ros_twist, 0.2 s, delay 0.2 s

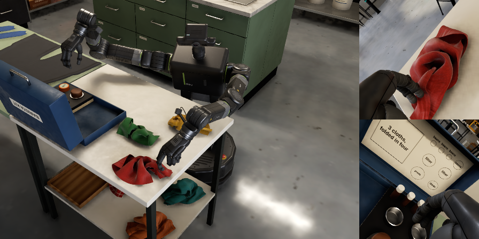R 476 -528 202, 10 -4 -99, 93 -34 11, 40, tips 15 20 124, 23 74 126, 6 74 125, -10 40 66, -21 39 60. L 807 48 38, 4 -2 -100, -76 64 -5, 59, tips 15 -11 125, 24 -85 126, 7 -84 126, -9 -40 64, -21 -39 59. Base. Camera 1781 334 1044, -77 -20 -61, -28 96 3

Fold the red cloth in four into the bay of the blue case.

right_twist: {linear: {x: 0.001, y: -0.002, z: -0.001}, angular: {x: 0.00, y: 0.00, z: 0.00}}
right_gripper: {position: 0.040}
right_thumb: {thumb_x: 0.000, thumb_y: 0.000, thumb_z: 0.000}
right_index: {index_x: 0.000, index_y: 0.000, index_z: 0.000}
right_middle: {middle_x: 0.000, middle_y: 0.000, middle_z: 0.000}
right_ring: {ring_x: 0.000, ring_y: 0.000, ring_z: 0.000}
right_little: {little_x: 0.000, little_y: 0.000, little_z: 0.000}
left_twist: {linear: {x: -0.003, y: -0.013, z: 0.016}, angular: {x: -0.06, y: -0.16, z: 0.57}}
left_gripper: {position: 0.064}
left_thumb: {thumb_x: 0.000, thumb_y: 0.000, thumb_z: 0.000}
left_index: {index_x: 0.000, index_y: 0.000, index_z: 0.000}
left_middle: {middle_x: 0.000, middle_y: 0.000, middle_z: 0.000}
left_ring: {ring_x: 0.000, ring_y: 0.000, ring_z: 0.005}
left_little: {little_x: 0.000, little_y: 0.000, little_z: 0.000}
cmd_vel: {linear: {x: 0.000, y: 0.000}, angular: {z: 0.00}}
